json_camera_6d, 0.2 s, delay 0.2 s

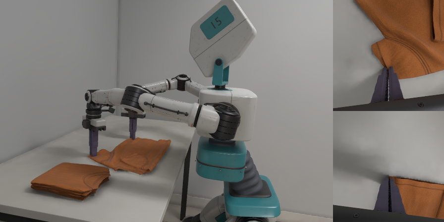R -192 148 1426, -6 98 18, 98 10 -18, 3. L -332 191 1145, -6 98 18, 71 17 -69, 4. Base. Camera 1213, 6 -98 -18
{"right": {"position": [-0.192, 0.148, 1.426], "rotation": [0.193, -0.166, 0.967, 0.979, 0.096, -0.179], "gripper": 0.003}, "left": {"position": [-0.332, 0.191, 1.145], "rotation": [0.705, -0.084, 0.704, 0.707, 0.173, -0.686], "gripper": 0.004}, "base": [0.000, 0.000, 0.000]}

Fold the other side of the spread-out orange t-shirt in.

{"right": {"position": [-0.189, 0.140, 1.424], "rotation": [0.194, -0.167, 0.967, 0.976, 0.135, -0.173], "gripper": 0.005}, "left": {"position": [-0.326, 0.170, 1.141], "rotation": [0.644, -0.101, 0.759, 0.761, 0.191, -0.620], "gripper": 0.000}, "base": [0.000, 0.000, 0.000]}
